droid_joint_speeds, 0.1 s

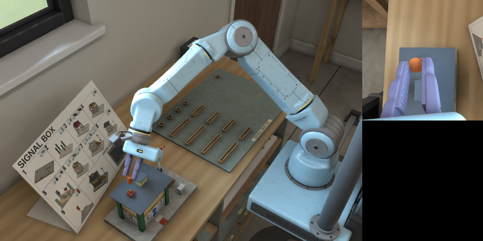R joints -5 46 59 93 -12 36 115, 444 476 237, -14 68 -72, 98 20 -1, 16. Torso joints 543. Base. Camera -74 943 1062, 43 -60 -68, -82 -58 0

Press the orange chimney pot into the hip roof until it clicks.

[-0.06, 0.11, -0.08, 0.02, 0.01, -0.13, -0.02, 0.91, 0.000, 0.000, 0.000, 0.00]
